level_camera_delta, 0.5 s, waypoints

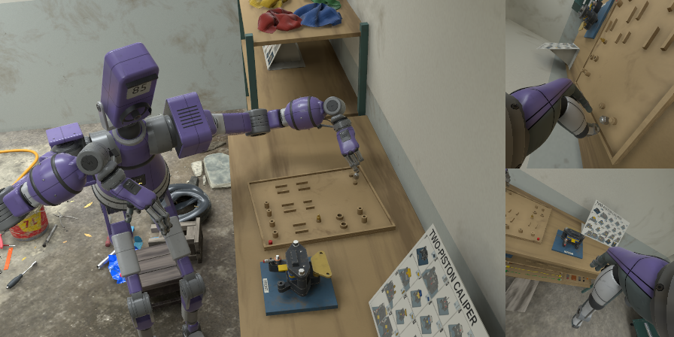R -343 925 1170, 1 100 0, 95 -1 -32, 96, tips 15 -12 123, 21 106 124, 4 106 125, -13 107 122. L 279 1135 1681, 41 91 -6, 3 5 100, 15, tips 15 -25 125, 16 -68 125, 6 -43 74, -10 -41 66. Base. Camera 2014, -4 55 83, 100 7 0

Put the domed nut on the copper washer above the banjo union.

R500500500 L500536499500496500499t500500499i500500500m499500500r499500500
